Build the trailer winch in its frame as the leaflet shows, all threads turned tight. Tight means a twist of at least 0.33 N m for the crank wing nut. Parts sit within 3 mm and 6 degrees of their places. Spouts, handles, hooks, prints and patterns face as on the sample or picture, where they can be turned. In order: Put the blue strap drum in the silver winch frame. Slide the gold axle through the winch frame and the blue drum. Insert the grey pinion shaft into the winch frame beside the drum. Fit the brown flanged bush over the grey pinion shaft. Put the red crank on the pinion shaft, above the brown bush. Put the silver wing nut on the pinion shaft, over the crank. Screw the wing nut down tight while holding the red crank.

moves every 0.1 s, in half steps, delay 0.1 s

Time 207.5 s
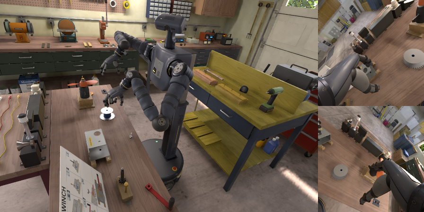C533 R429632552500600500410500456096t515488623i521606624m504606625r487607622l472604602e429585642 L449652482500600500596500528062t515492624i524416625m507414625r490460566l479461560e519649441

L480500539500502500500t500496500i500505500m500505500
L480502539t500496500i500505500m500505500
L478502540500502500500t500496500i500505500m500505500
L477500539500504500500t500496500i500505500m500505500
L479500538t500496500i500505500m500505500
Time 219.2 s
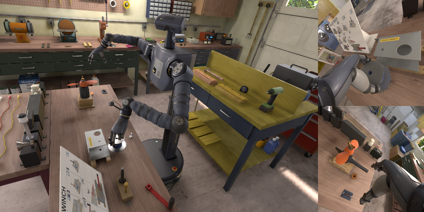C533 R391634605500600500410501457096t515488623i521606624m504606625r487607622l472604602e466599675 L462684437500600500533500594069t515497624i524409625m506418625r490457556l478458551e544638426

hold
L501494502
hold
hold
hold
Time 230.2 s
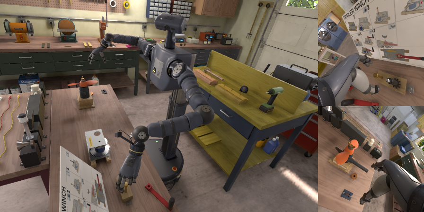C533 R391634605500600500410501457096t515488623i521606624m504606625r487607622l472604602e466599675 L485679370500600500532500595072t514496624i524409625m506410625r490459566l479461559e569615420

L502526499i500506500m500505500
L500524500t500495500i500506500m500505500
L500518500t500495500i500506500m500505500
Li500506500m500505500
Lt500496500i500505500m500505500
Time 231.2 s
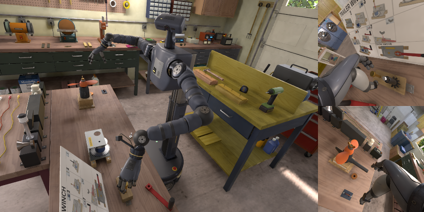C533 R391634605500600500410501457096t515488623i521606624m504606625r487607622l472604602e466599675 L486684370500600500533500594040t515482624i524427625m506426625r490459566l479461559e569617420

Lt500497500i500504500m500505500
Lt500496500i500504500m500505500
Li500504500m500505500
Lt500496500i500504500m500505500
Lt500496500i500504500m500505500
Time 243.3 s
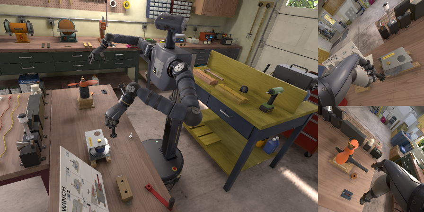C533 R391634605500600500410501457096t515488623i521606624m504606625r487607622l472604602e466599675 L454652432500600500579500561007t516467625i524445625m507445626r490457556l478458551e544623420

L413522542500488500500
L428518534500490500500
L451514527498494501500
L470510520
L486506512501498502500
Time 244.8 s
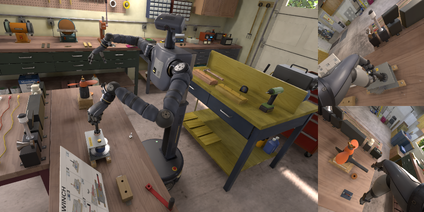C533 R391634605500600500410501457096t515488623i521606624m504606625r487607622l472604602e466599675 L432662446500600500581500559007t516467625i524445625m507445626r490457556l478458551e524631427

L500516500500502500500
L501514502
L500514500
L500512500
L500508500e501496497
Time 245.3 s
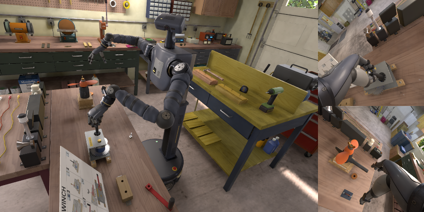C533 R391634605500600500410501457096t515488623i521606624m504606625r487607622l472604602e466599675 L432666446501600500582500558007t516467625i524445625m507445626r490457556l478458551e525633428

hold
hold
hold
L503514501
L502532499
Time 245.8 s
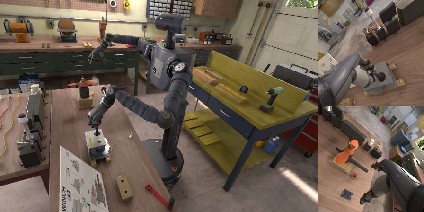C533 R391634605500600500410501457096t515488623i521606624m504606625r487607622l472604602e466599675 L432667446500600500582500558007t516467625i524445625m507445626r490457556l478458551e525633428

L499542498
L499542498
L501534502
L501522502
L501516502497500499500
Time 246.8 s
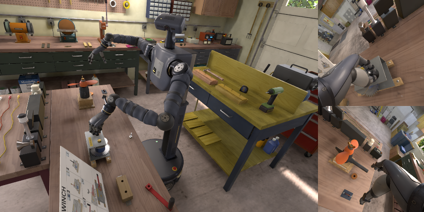C533 R391634605500600500410501457096t515488623i521606624m504606625r487607622l472604602e466599675 L431680447502600496582501558007t516467625i524445625m507445626r490457556l478458551e525638430

hold
hold
hold
L502500499
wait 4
Ri501500500r500492501l500499501
Ri502500500m501500500r500462496l502480507
Ri502500500m502500500r502437471l505448498
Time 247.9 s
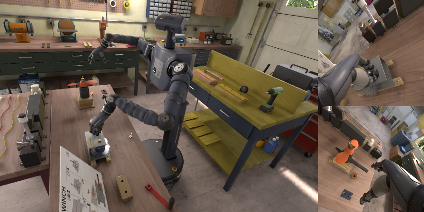C533 R391634605500600500410501457096t515488623i522605624m504606625r487593623l472599605e466599675 L432680446502600496581501558007t516467625i524445625m507445626r490457556l478458551e526638430

Rm502500500r502446450l507437471
Rr502473451l505458452
Rr501495473l502486464
Rl500501482
Rr500501497l500501496
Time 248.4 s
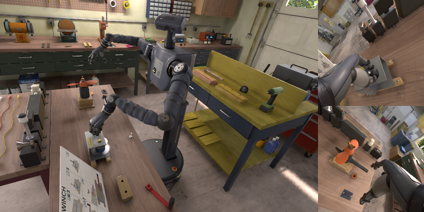C533 R391634605500600500410501457096t515488623i523606624m506606625r490540568l478538563e466599675 L432680446502600496581501558007t516467625i524445625m507445626r490457556l478458551e526638430

R499516498t500508501i501492501m500492500l501501496 Lt500490497i499504499m499506498
R494542496t500512501m500488500 Lt499500500i500501500m500501500
R490570494t500508501i500493501m500488500 Lt500502500i500499500m500499500
R485590492500502500500t500505500i500495500m500495500 Lt500503500i500497500m500497500
R485602492t500504500i500498500 L500488500t500503499i500496499m500496499
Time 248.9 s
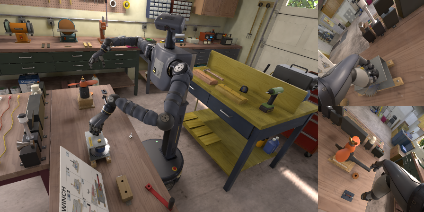C533 R389648604501600500410501457082t515498624i524596626m506594625r490541566l479539560e465599674 L432680446501600496581501558011t516469625i525443626m507443627r490457556l478458551e526638430

R485606492498502501500t500515501i500493501m500495500r500500498l500500498 L500464500t500507500i500491500m500489499r500501502l500501501
R485606492t500504500i500499500m500498500r501500500l500499500 L513452491500494500500t500514500i499484500m500483499r501503503l501503503
R484604490501502502500t500498500i500499500m501500500 L534458474500484500500t500520500i499478500m500478499r500501505l500501504
R483602488501504502500m500502500r500500501l500500501 L557474453501474502500t500515500i499482500m500483500r500501503l500501503e544478476
R483600488 L577490434501464502500r500499505l501501506
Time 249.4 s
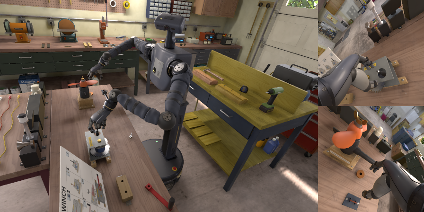C533 R384677602501600500409501459075t515503625i524593626m507593625r491540566l479538559e455600669 L438671441501600496574502567053t515488625i524420626m507420625r490459560l478460554e530634426

R480590488t500498500 L590500425501458502500t500502500m500497500r500501505
R473576487e449512461 L592502424501456502500r500501505
R471558488 L592502424500456500500r500500502
R474538489 L592504424500456500500r500500501
R485524492 L591504423500456500500
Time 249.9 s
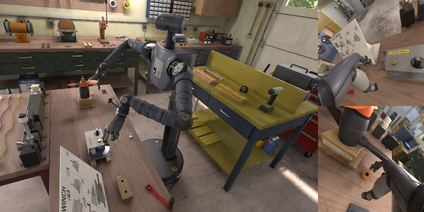C533 R378696598501600500409501459077t515501625i524593626m506593625r490540566l478539560e443603660 L463671420501600497541502591059t515490625i524417626m507417626r490459566l479461559e551628422

R494508496 L592502424501456502500
L592502424501456502500
L592502424500456500500
L590502425500456500500
L589502423500456500500
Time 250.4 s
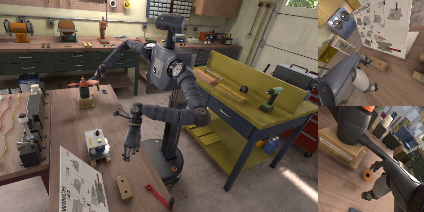C533 R377697598500600500409500460077t515501625i524593626m506593625r490540566l478539560e442604659 L488672399500600498501502600059t515490625i524417626m507417626r490460566l479461559e569617421

L591502423502456499500
L592502424500456500500
L592502424501456502500
L592502424501456502500
L590502425500456500500
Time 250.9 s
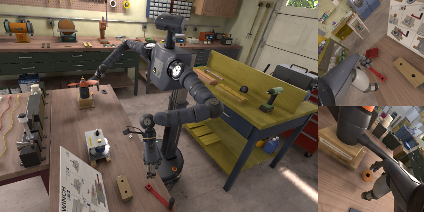C533 R377697598500600500409500460077t515501625i524593626m506593625r490540566l478539560e442604659 L513673378500600499460501591059t515490625i524417626m507417626r490460566l479461559e579604422

L590502425502456499500
L585502428502458499500
L574500438500464500500
L559502452500472500500
L544500464499478498500
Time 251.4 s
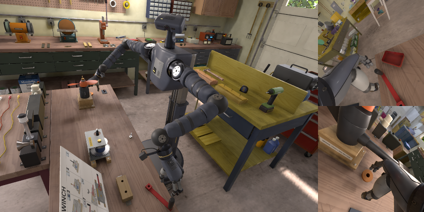C533 R377697598500600500409500460077t515501625i524593626m506593625r490540566l478539560e442604659 L534673361499600500430499571059t515490625i524417626m507417626r490460566l479461559e581600422

L527500477499486498500
L511500490
hold
hold
hold
hold
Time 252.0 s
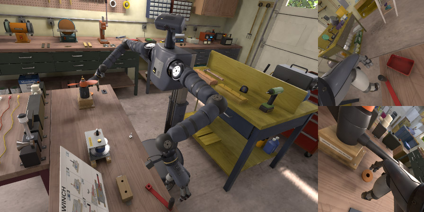C533 R377697598500600500409500460077t515501625i524593626m506593625r490540566l478539560e442604659 L538673358500600500426500567059t515490625i524417626m507417626r490460566l479461559e581601422

L498500501
hold
L498500501
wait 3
R487510493t500504500i500497500m500495500
R475520486
R475524486i500497500m500495500
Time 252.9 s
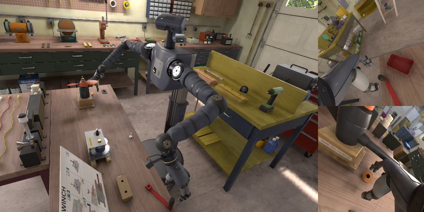C533 R374700596500600500409500460072t515503625i524591626m506589625r490540566l478539560e439605656 L538673358500600500426500567059t515490625i524417626m507417626r490460566l479461559e580601422

R482524491t500504500i500497500m500495500
R490514494i500496500m500495500
Rt500504500m500495500
Rt500504500i500496500m500495500
Rt500504500i500496500m500495500
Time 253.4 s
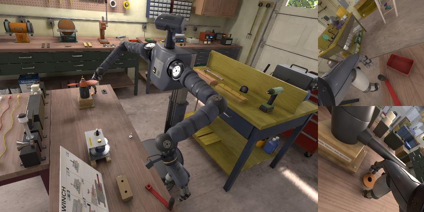C533 R372703595500600500408500460061t515508625i524586626m506581625r490540566l478539560e437607653 L538673358500600500426500567059t515490625i524417626m507417626r490460566l479461559e580601422

Rt500504500i500496500m500495500
Rt500504500i500496500m500495500
R500500500t500504500i500495500m500495500
Rt500504500m501500500
Rt500504500i500495500
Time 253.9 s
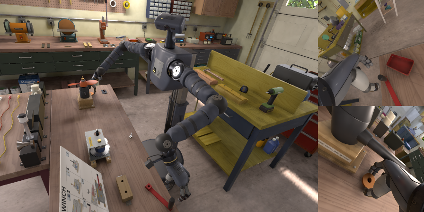C533 R372703595500600500408500460048t515514625i524579626m506575626r490540566l478539560e437607653 L538673358500600500426500567059t515490625i524417626m507417626r490460566l479461559e580601422

Rt500504500i500495500m500502500
Rt500500499i500494500
Rt500499500i500494500
Rt500502500i500498500m500498500
Rt500508499i500498499m500496499r500500499l500500499
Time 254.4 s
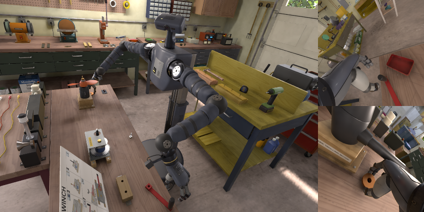C533 R372703595500600500409500460045t515514624i524573626m506576626r490540566l478539560e437607653 L538673358500600500426500567059t515490625i524417626m507417626r490460566l479461559e580601422

Rt501514499i499497499m500495499r500500497l501500497
Rt501514498i499495499m500496499
Ri499493499m500495499r500500497l501501497
Rm500494499r500500497l501501497
hold
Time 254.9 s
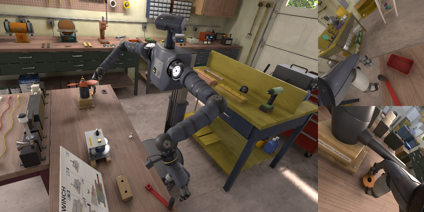C533 R372703595500600500409500460041t515518624i524574626m506575625r490540562l479540556e437607653 L538673358500600500426500567059t515490625i524417626m507417626r490460566l479461559e580601422

Rr500500497l500500498
hold
R503498501r500501497l500500498
R515486508
R530470514
R536450518r500501498l500501499
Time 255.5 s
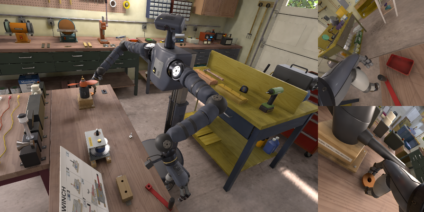C533 R374701596500600500409500460041t515518624i524574626m506575626r490541558l479540553e440605657 L538673358500600500426500567059t515490625i524417626m507417626r490460566l479461559e580601422

R535432516
R524414512
R514400506r499501499l500501499
R506388504
R503382501
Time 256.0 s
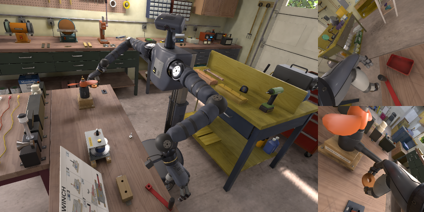C533 R381679599500600500408500460041t515518624i524574626m506575626r490542556l478541551e452599667 L538673358500600500426500567059t515490625i524417626m507417626r490460566l479461559e580601422

R502378499
R501378493
R507386474500496500500
R516400447500492500500
R525428418499488498500
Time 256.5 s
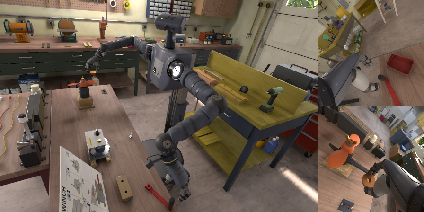C533 R382647596500600500409500458041t515518624i524574626m506575626r490542556l478542551e454597668 L538673358500600500426500567059t515490625i524417626m507417626r490460566l479461559e580601422

R532456399499484498500e449478461 Le502500499
R535478388500482500500e442474453
R538488384500484500500
R540498385500484500500
R539500386500482500500
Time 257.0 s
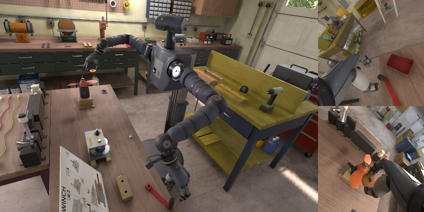C533 R391639567500600500417500445041t515518624i524574626m506575626r490542556l478542551e438591655 L538673358500600500426500567059t515490625i524417626m507417626r490460566l479461559e581601422

R539500386500482500500
R538498384498482501500e444480412
R538500384498482501500e450476411
R539498386500482500500e455484406
R539498386500482500500e460492399
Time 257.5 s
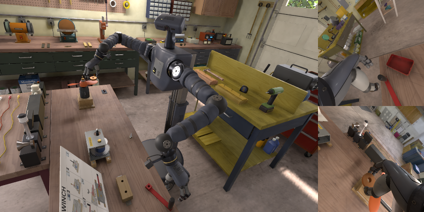C533 R402639536500600500427500431041t515518624i524574626m506575626r490542556l478542551e423586631 L538673358500600500426500567059t515490625i524417626m507417626r490460566l479461559e581601422

R539504386499482498500e467496396
R539512386497482499500e475498394
R538518389498482501500
R539528391498484501500
R537536392498484501500
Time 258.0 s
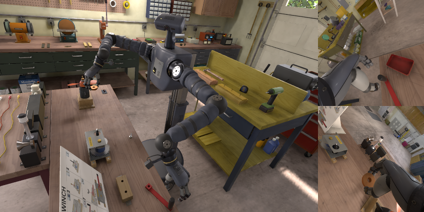C533 R412642504500600501440501420041t515518624i524574626m506575626r490542556l478542551e417587601 L538673358500600500426500567059t515490625i524417626m507417626r490460566l479461559e581601422

R535542392500484500500
R534546395500484500500
R535548397498484501500
R533550398498484501500
R533550398498484501500
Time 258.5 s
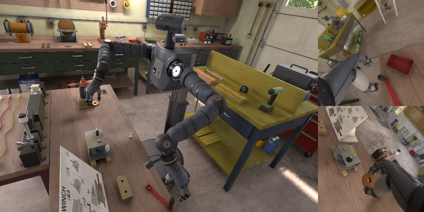C533 R422655475501600501453501412041t515518624i524574626m506575626r490542556l478542551e421595573 L538673358500600500426500567059t515490625i524417626m507417626r490460566l479461559e581601422

R534550400498484501500
R529544407498486501500
R524538418498488501500e547552425
R518528442498490501500e538556451
R511520465498494501500e528546470
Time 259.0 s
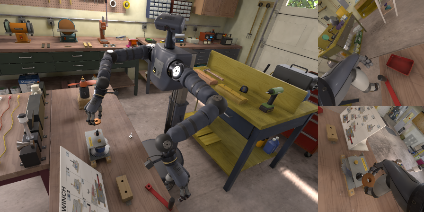C533 R431667450501600501465501406041t515518624i524574626m506575626r490542556l478542551e433608551 L538673358500600500426500567059t515490625i524417626m507417626r490460566l479461559e581601422

R503508485
hold
hold
hold
hold
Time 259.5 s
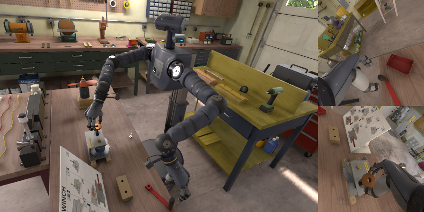C533 R432669446500600500467500406041t515518624i524574626m506575626r490542556l478542551e434611549 L538673358500600500426500567059t515490625i524417626m507417626r490460566l479461559e581601422

hold
R496512502502500499500
R494524501504500500500
R496530502
R498528501
R500524500
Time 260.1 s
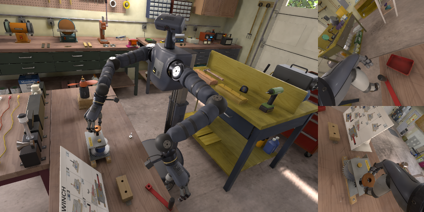C533 R431674447500600502467502406041t515518624i524574626m506575626r490542556l478542551e436613548 L538673358500600500426500567059t515490625i524417626m507417626r490460566l479461559e581601422

R501518502
R501516502
R500514500
R500508500
hold
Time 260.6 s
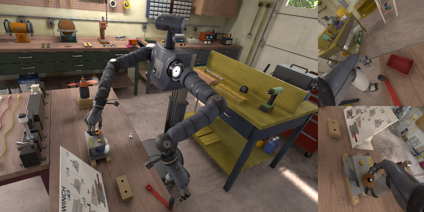C533 R431679446500600502467502406041t515518624i524574626m506575626r490542556l478542551e437616548 L538673358500600500426500567059t515490625i524417626m507417626r490460566l479461559e581601422

hold
hold
hold
R500500500500498500500t500506499i500496499m500497499
R500498500t499500500i500499500m500499500
R501490502t500499500i500502500m500502500
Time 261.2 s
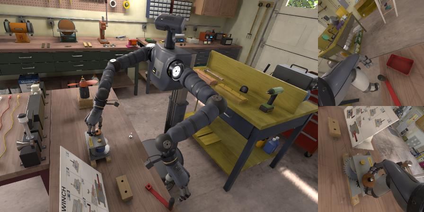C533 R431679446500600502467502405042t515517624i524574625m506574625r490542556l478542551e437616548 L538673358500600500426500567059t515490625i524417626m507417626r490460566l479461559e581601422

R501482502497502499500t500498500i500503500m500503500
R501482502496502500500t500498500i500503500m500503500
R502486504t500499500i500504500m500503500r500499502l500499501
Ri500502500r501497503l501497503
Rm500501500r500498506l500499504
